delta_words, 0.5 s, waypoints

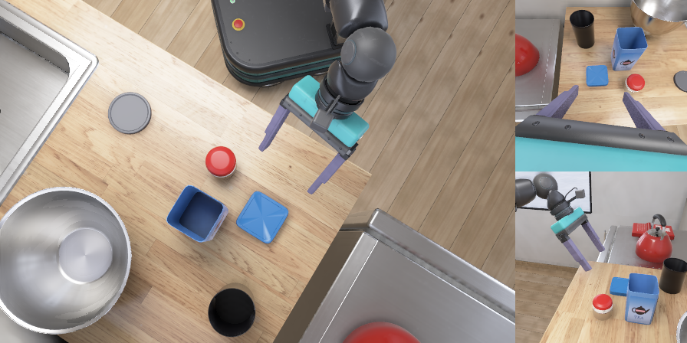R 58 802 122, -35 83 -44, -74 5 67, 108. Camera 1842, 0 99 14, 100 0 0

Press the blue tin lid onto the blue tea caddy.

R left 34 down 56 near 66 tipnear 7 ccw 10 tipleft 9
